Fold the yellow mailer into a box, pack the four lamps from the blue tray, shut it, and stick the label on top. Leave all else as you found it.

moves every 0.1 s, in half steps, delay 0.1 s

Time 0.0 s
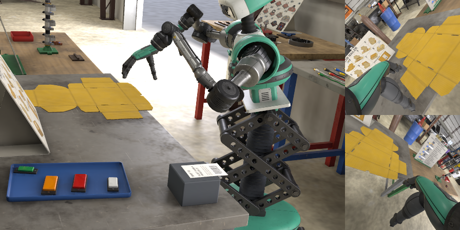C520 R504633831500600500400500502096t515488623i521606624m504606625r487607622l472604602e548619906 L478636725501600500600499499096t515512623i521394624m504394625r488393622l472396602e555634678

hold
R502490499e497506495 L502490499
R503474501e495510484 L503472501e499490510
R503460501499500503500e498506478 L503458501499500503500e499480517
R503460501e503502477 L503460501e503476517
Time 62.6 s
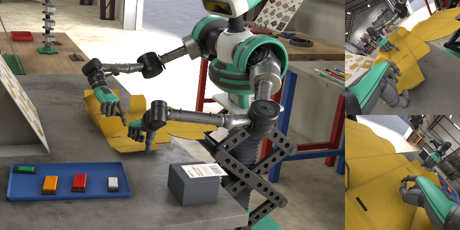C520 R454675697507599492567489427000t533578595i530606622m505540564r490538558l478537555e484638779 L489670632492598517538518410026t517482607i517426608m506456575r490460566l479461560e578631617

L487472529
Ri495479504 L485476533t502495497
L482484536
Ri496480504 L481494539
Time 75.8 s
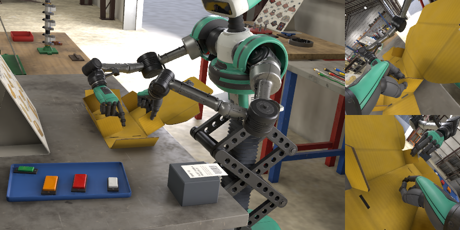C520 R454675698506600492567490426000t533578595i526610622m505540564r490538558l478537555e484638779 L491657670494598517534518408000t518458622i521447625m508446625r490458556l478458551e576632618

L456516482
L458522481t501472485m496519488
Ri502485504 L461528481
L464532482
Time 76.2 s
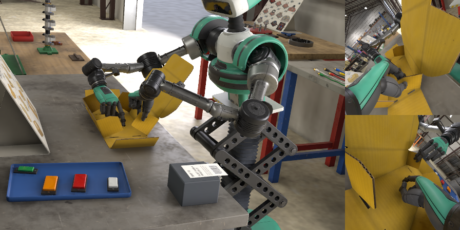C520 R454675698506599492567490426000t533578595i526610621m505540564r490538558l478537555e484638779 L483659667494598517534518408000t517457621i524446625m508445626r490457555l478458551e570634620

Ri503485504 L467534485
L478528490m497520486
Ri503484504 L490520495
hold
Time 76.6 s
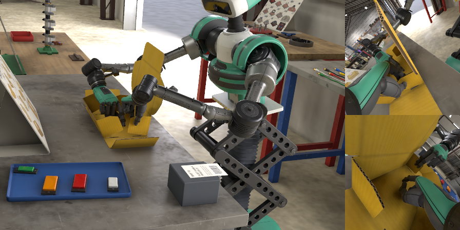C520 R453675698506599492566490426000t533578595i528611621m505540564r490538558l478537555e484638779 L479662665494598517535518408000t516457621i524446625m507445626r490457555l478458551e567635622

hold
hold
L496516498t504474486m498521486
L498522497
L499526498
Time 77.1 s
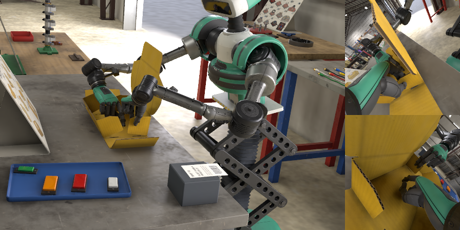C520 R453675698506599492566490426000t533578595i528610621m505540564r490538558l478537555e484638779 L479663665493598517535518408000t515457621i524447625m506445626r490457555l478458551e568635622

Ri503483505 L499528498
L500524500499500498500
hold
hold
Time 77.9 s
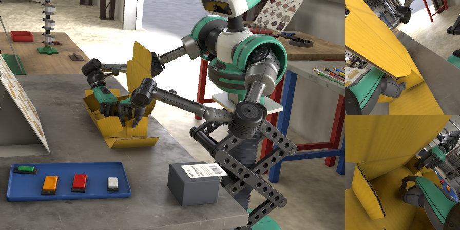C520 R453675698507599492566490426000t533578595i529611621m505540564r490538558l478537555e484638779 L478665665493598517535518408000t513457621i523447625m505445626r490457555l478458551e568636622

Ri502482504
hold
R503524505
R503490505
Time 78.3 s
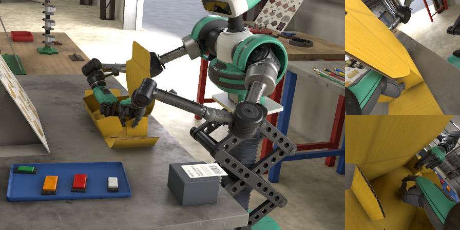C520 R453675697507599492566490425000t533578595i529610621m505540564r490538558l478537555e484638779 L478665665493598517535518408000t512456621i521446625m508445626r490457555l478458551e568636622

R500452507510498508500i502483505
R493436516501504502500
R491442524491510493500i498506499
R487468536485516486500i498514496
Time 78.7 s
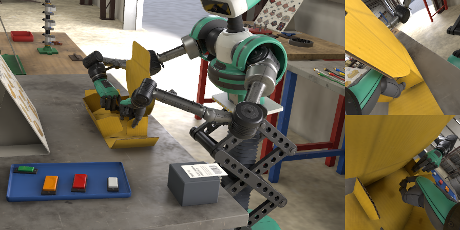C520 R453666700506600493564491424000t533578595i531593626m505540564r490538558l478537555e483636783 L478665665493598517535518408000t512456621i521446625m508445626r490457555l478458551e568636622

R485482542480518482500i498515496
R485490544478520478500
R486492546477522477500
R485492544477522477500
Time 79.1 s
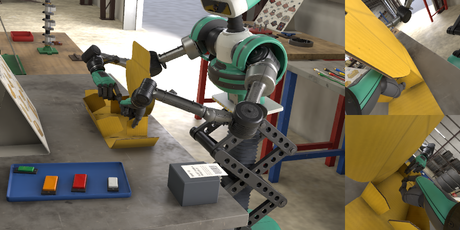C520 R451661708517596476551471419000t533578595i529609622m505540564r490538558l478537555e486642794 L478665665493598517535518408000t512456621i521446625m508445626r490457555l478458551e568636622

R485492544478520478500e522520548
R485494544478520478500
R486494543478520478500
R492498526486512485500
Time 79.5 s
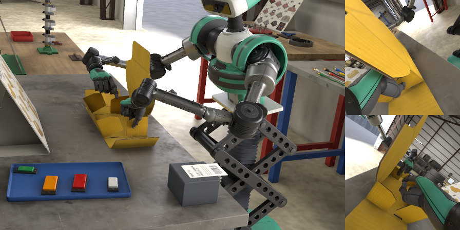C520 R448659717527586457531450419000t533578595i529609622m505540564r490538558l478537555e491646804 L478665665493598517535518408000t512456621i521446625m508445626r490457555l478458551e568636622

R495500508
hold
hold
hold
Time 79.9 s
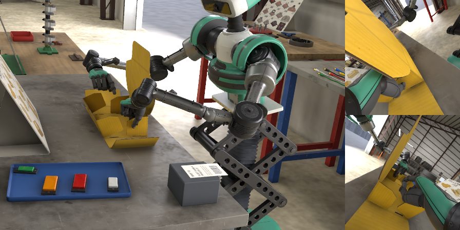C520 R447658719529583453526446420000t533578595i529609622m505540564r490538558l478537555e492647804 L478665665493598517535518408000t512456621i521446625m508445626r490457555l478458551e568636622

hold
R502500499
R506498499
hold
hold
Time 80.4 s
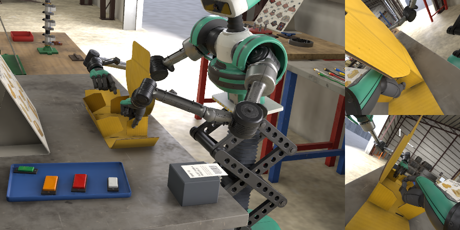C520 R448658719529583453527446420000t533578595i529609622m505540564r490538558l478537555e492647805 L478665665493598517535518408000t512456621i521446625m508445626r490457555l478458551e568636622

hold
Ri500501499
Rt508504499i500508496m500498512r500498503
Rt517511495i499519490m500513545r499500527l500498511
Rt520518488i498528481m499564560r496533559l495514540
Rt515521481i498522483m499611526r493591547l485557546
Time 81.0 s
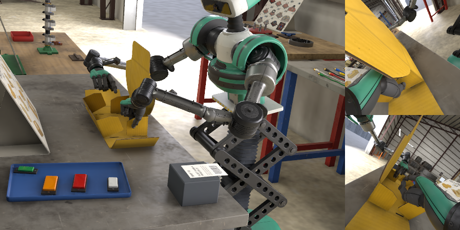C520 R448658719529583453527446420000t545584593i528623615m505541595r490534575l478535561e492647805 L478665665493598517535518408000t512456621i521446625m508445626r490457555l478458551e568636622

Rt508516482r493603513l479582520
Rt500510489i500505494r496571484l486567495
Rt498504495i500504495r499526484l495534482
Rt499501500m500507493r500509492l501511491
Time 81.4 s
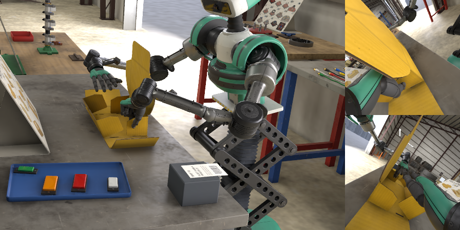C520 R448658719529583453527446420025t556604574i527641600m504647608r483637605l459615593e492647805 L478665665493598517535518408000t512456621i521446625m508445626r490457555l478458551e568636622

Rr500506494l501506494
Rt500499502
Rt499500500
hold
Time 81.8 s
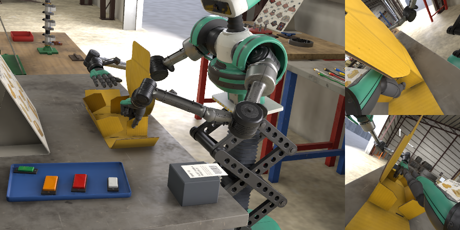C520 R448658719529583453527446420029t556604575i527643597m504653602r483644598l460623585e492647805 L478665665493598517535518408000t512456621i521446625m508445626r490457555l478458551e568636622

R501516497502502499500t500500499
R506550494502506496500
R512572493501506495500
R515566498501504495500
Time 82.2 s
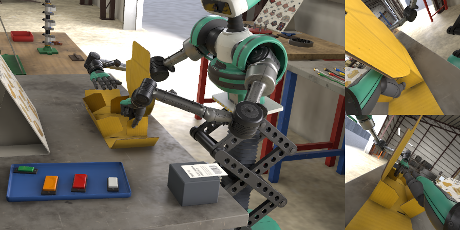C520 R449665719529583453524446419029t555604574i527643597m504653602r483645597l460623585e495650805 L478665665493598517535518408000t512456621i521446625m508445626r490457555l478458551e568636622

R518550503501502495500
R523536507502502496500
R524538509505500492500
R521540508507500489500l498498502
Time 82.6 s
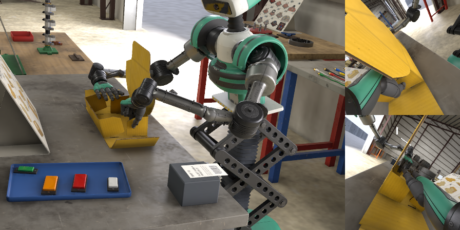C520 R454672720529583452522445419029t555604574i527643597m504653602r483645597l462625582e499654808 L479665665492598517535518408000t512456621i521446625m508445626r490457555l478458551e568636622

R516534504506500487500
R507530500l497498503
Rt502499503l496498503
Rl496497504
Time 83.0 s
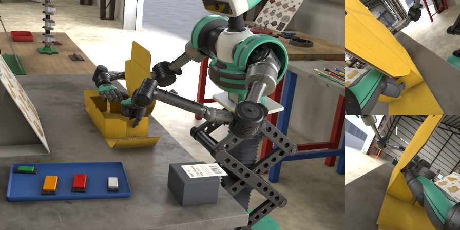C520 R456674721530582452521445419027t552606572i527643597m504653602r483645597l462626581e501655809 L479665665493598517535518408000t512456621i521446625m508445626r490457555l478458551e568636622

Rl495495505
R500528496t505496503l495495505
Rt505496504l495495505
Rt506495504l496495506 L499516498t504485493i500510496m498510495
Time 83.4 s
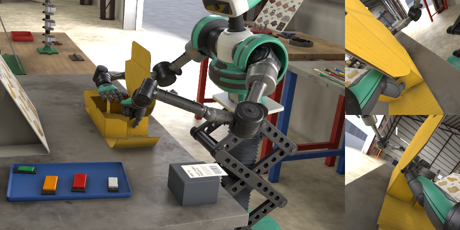C520 R457674721530582451521445419027t552606572i527643597m504653602r483645597l460624584e501655809 L479665665493598517535518408000t512456621i521446625m508445626r490457555l478458551e568636622

Rt505496505 L499510498t499500500i500501500m500501500
Rt506495504 L499508498t500501500i500499500m500499500
Rt505496504l497493506 Lt500501500i499499500m500499500
Rt506495504l496496503 L497494499t501501500i499498500m500498500
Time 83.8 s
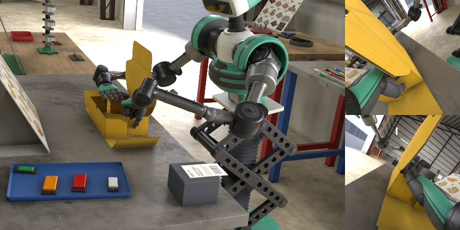C520 R457673721530582451521445419029t555604574i527643597m504653602r483645597l460621587e501655810 L479665665493598516535518408000t512458621i521444625m508443626r490457555l478458551e568636622

L496466498t501502500i499498500m500498500
L495442499t502511501i500491499m500491499r500501504l500501503
Rl497498501 L496438500t502518502i502487500m499486499
Rl498498501 L499454475504500500500t502522502i502486500m499485499r500502507l501502506
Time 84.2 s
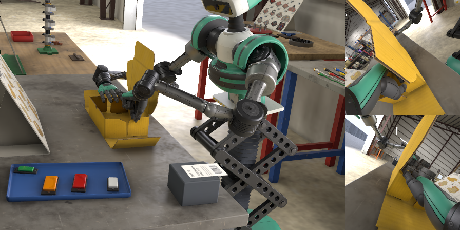C520 R457673721530582452521445419030t558603574i527643597m504653602r483645597l459621587e501655809 L480655665493598516535517408018t513468622i521436625m508434625r490458558l478459553e566633621

L505478427514500503500t501521502i502481501m500483500r500501504l501501503e522484487
Rl498498502 L509496394520500507500t501520501i502481500m499482500e533488485
Rt502496505 L511504382520500507500t500519501i501480500m499481500r500500502l500500502
Rl498498502 L510506384520500507500r500500502
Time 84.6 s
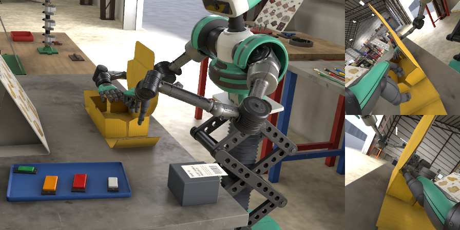C520 R457673721531582452520445419030t558603574i527643597m504653602r483645597l459621586e501655809 L482651646489595528534530411066t515494625i523413626m507412625r490459563l478460556e572630619

Rl499498503 L509504387520500507500t500507500i500493500r500500502
L506504413515500505500r500500502l501500502
Rt501496505 L500504458
Rl498499501 L496504489
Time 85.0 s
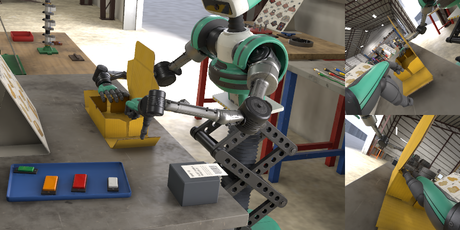C520 R457673721531582452521445419030t558603574i527643597m504653602r483645597l461622586e501655809 L484651629484591538533541415080t515501625i523406626m506406625r490459565l479461559e571630619

Rt501497505 Lr500500501
Rt503496504l497499501
Rt502496504
Rt499497505 L495504499502500499500
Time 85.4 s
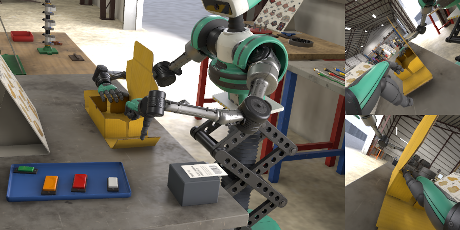C520 R457673721531582452520445419030t557603574i527643597m504653602r483645597l460624584e501655809 L484651629485591538533541415080t515501625i523406626m506406625r490459566l479461559e571630619

Rt502496505l497498502 L493504500
L491504501
Rt500497504 L493504500
hold
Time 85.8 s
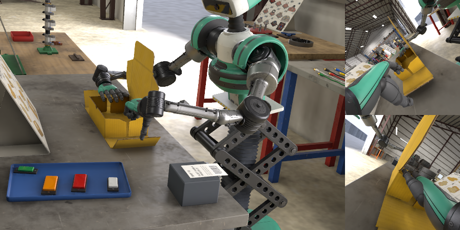C520 R457673721531582452520445419030t556603575i527643597m504653602r483645597l460624584e501655809 L484651629485591538533541415080t515501625i523406626m506406625r490459566l479461559e570630619

Rt496499504
Rt500498504 L496508500
Rt500498504l497497503 L496528509503498501500
Rt498498504 L496550521507496503500
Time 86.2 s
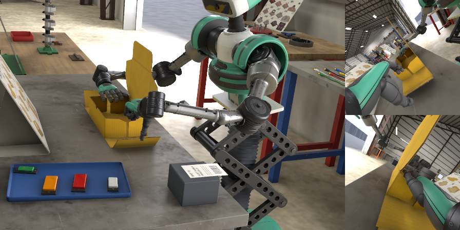C520 R457673721530582452521445419029t553604575i527643597m504653602r483645597l460624584e501655809 L484653630484591539533542415080t515501625i523406626m506406625r490459566l479461559e571631619

L490556529511496503500
Rt498498503l497497503 L482552536515498505500
Rt499498503 L479542538515500505500e498524513
L479532538512500504500
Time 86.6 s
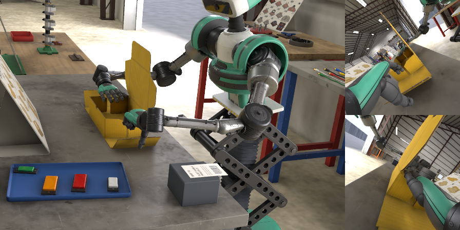C520 R457673721530582452521445419028t549605575i527643597m504653602r483645597l460623585e501655809 L482664638480586547533551420080t515501625i523406626m506406625r490459566l479461559e573637622

Rt501498503 L479520538508500502500
Rt502498503l497497503 L480508540505500501500
Rt501499503 L481482535
L483460529497500499500
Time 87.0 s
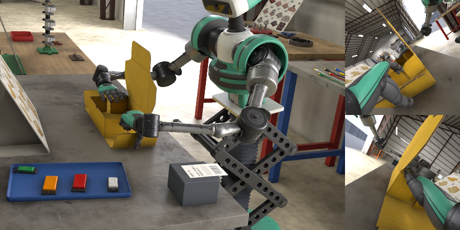C520 R457673721530582452521445419028t550605575i527643597m504653602r483645597l460623585e501655809 L478664647479584550532554422081t515502624i523406626m506406625r490459566l479461559e571640624

Rt500498503 L482446532493500497500t501499500
Rt500498503 L479444538492500495500
L474450546490500495500t501495500
L470458555487500494500t501492501e476480498
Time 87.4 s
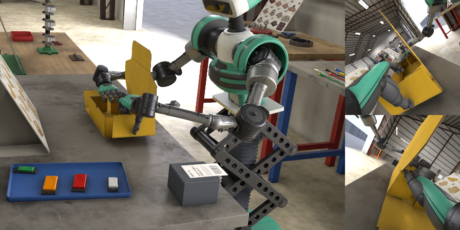C520 R457673721530582452521445419028t551605574i527643597m504653602r483645597l460623585e501655809 L475652654481588544533548419086t515507623i523406626m506406625r490459566l479461559e568637622

Rl498497502 L468470563487500494500t500490501e469482502
L465482570486500492500t500489501r500501500
Rl498498502 L463498574486500492500t500488501
Rt501497504 L465508570489498493500t500487501
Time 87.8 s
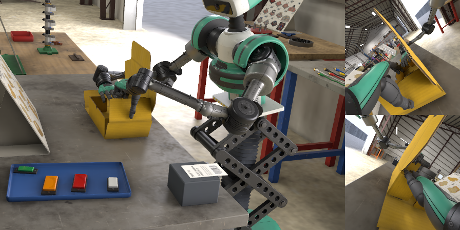C520 R457673721531582452521445419027t550606574i527643597m504653602r483645597l460622586e501655809 L470645668486593533535536413085t515506623i523406626m506406625r490459566l479461559e560633624

Rt502497504l498499502 L475514543495498496500t500487501
Rl498498503 L484514516502500499500t501486501r500502500
Rt502497504l499498502 Lt501486501
Rt502497504l499499501 Lt501485501l500501500
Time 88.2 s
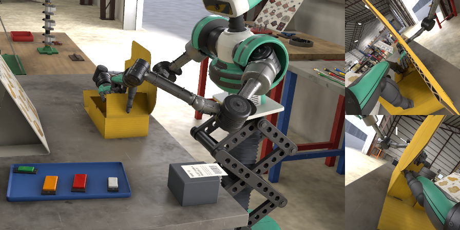C520 R457673721531582452521445419028t551605575i527643597m504653602r483645597l460623585e501655809 L468646673487595528536531412084t515505624i523406626m506406625r490460566l479461559e557632625

Rt503497503l499497503 Lt501484501
Lt501483501
Rt504496503l497499501
Rt503497503l497499500 Lt501482501
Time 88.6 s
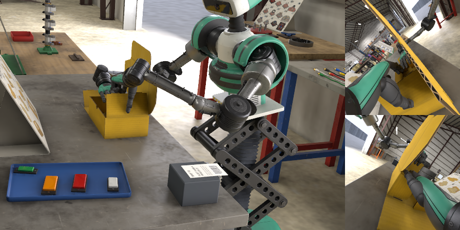C520 R457673721530582452521445419028t551605575i527643597m504653602r483645597l461621588e501655809 L468646673487595528536531412084t515505624i523406626m506406625r490460566l479461559e557632625

Rt505496503 L494512494t501490501i500502499m500504500
Rt504496503l497499500 L509504457513500502500t500495501i500508500m500509500r500500499
Rl497499499 L526496419521500504500t500497501i500511500m500512500r499500500
Rt503497504 L534480398524500504500i500513500m500512500r500499500e551496476
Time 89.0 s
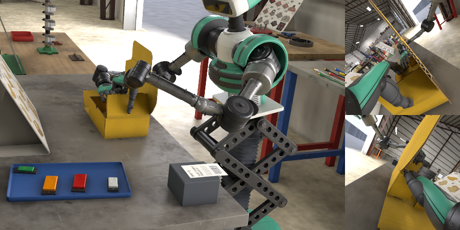C520 R456673721531582452520445419028t551605574i527643597m504653602r483645597l460622585e501655809 L471645665485593534535537414074t515502624i523413626m506414625r490460566l479461559e562633623

Rt504497504l498498501 L537468394523500507500t500498500i500502500m500502500e545488478
Rt503496504l498498501 L538472396523500507500t500488501i500501500m500502500r500500499l500499499e539490484
Rt499498504l498499501 L538484396523500507500t500486500i500501500m500502499r500500498l500499498
Rt498498504 L538504396523500507500t500499500m500503500r500500501l500500501
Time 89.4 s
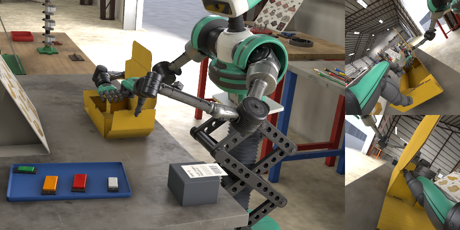C520 R456673721531582452520445419028t552605574i527643597m504653602r483645597l460622584e501654809 L479638644479585548532553421059t515492625i523418625m506419625r490460565l478461558e571631619

Rt500498505 L536530401523502507500t500500499i500505500m500504500r500500501
Rt499498504l499498502 L524564427526502508500t500498500
Rl499498503 L509586464524502509500t500490500
L487584517521500508500t501486499i500507499m500507499r500500499l501500499
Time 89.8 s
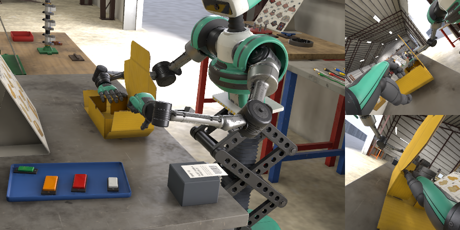C520 R457674721531582452520445419027t550606574i527643597m504653602r483645597l460623584e501655809 L485648629474574562528568432051t515489625i523423626m506423625r490460566l478461560e572636621

Rt500497504l499498503 L470566560520500507500t502472494i499515497m500514496r500500497l501500497e496542524
L464546580515500505500t500499500i500499500m500499501r500500501l501500500
L462528581509500504500r500500501l500500501
Rt501498504l498498503 L461506579505500501500m500490502
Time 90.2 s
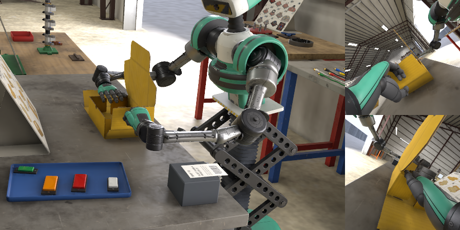C520 R457673721531582452520445419027t549606574i527643597m504653602r483645597l460623585e501655809 L479658645471565570524576440037t515478624i523426625m506427625r490460566l479461559e571644626

L463492578499500498500m500496500
L467486569487500494500i501499500
Rt501497504 L471488557475500489500i501499500e493480488
Rt500497504 L478494541467498487500
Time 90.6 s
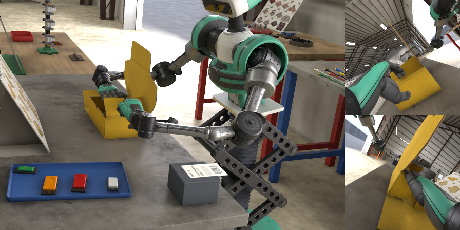C520 R457673721531582452520445419027t550606574i527643597m504653602r483645597l460623585e501655809 L473655660474572564527570433045t515484625i524423625m506423625r490460566l479461560e568644627

L483502526465498484500
Rt501497504 L487506517465498484500
L490508511466500486500m500500501
L492512510466500486500
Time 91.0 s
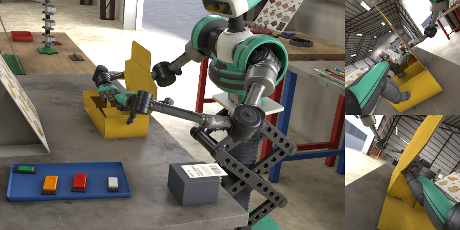C520 R457673721531582452520445419027t549606574i527643597m504653602r483645597l460623585e501655809 L471656664482588543534547418046t515484625i524423625m506423625r490460566l479461560e566638624

Rt501497504 L491516508465500484500i499501500
L491522508463500485500
Rl497499501 L491524508467500487500
Rt501497505 L493516504481498492500
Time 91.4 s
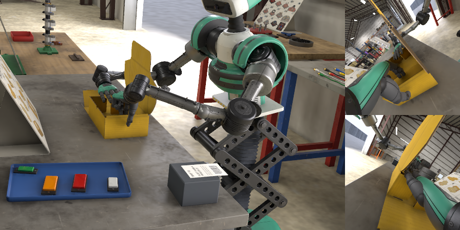C520 R457673721531582452520445419027t549606574i527643597m504653602r483645597l460623585e501655809 L471660665492598519537520409046t515484625i523423625m506422626r490460566l479461560e561633624

L495508499
L495504496499500498500
Rt501497504 Li501500500m500501500
hold
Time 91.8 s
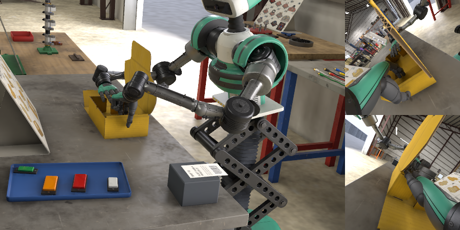C520 R457673721531582452520445419028t549606575i527643597m504653602r483645597l460624584e501655809 L471660665493598516538517409046t515484625i524423625m506422626r490460566l479461560e560633624

L496504498503500501500t500496500
Rt501498504 L497506495510500505500t500495500
L498510492519500508500t500495500
Rl498497503 L499512491523500507500t500495500i499500500
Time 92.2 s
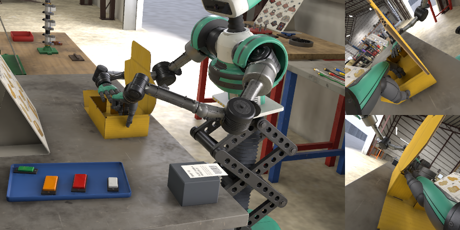C520 R457673721531582452520445419027t551606575i527643597m504653602r483645597l460624584e501655809 L471660664490597523537525410043t515480625i524423625m506422626r490460566l479461560e562635624

L498510492524500509500t500494499i499504500m500505499r500500499l500500499
Rt498498503l499498502 L498510492524500509500i499506500m500506499r500500498l500499498
L498514492521500508500t500495499m500506499
Rt500497503 L495520496514500503500t500495499i500505499m500505499r500500498e507508503
